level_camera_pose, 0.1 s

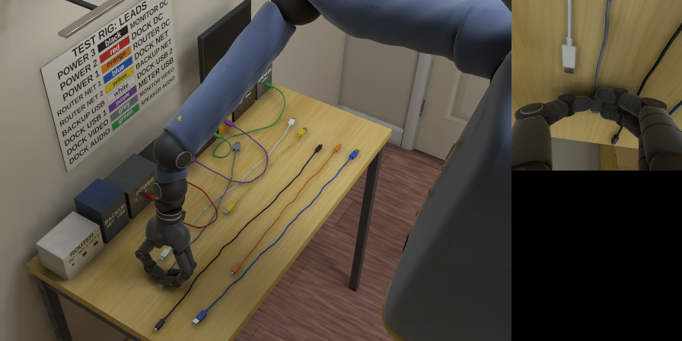R -215 1362 1039, -10 97 -24, 92 0 -39, 9, tips 0 -19 159, 15 7 161, -15 16 160. Base. Camera 1370, 0 69 72, 100 0 0
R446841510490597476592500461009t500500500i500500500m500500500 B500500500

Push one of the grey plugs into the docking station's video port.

R446839510490597476592500461000t500504498i500496498m500496498
